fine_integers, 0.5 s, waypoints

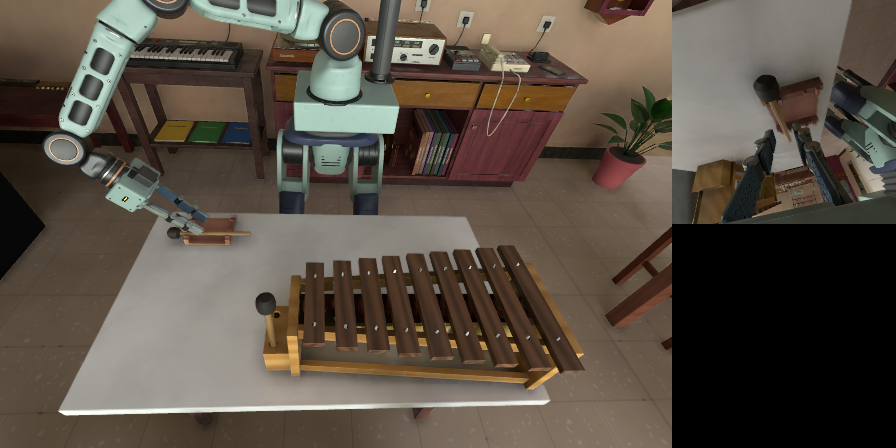R 312 -337 807, -1 68 -73, -100 -1 1, 32. Base. Camera 882 -42 1376, -71 6 -71, 3 100 5
31181,-33698,80676,-17920,17804,7175,3206,0,0,0

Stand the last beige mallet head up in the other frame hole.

31307,-33636,77778,-17899,17886,6988,3208,-11,5,-1
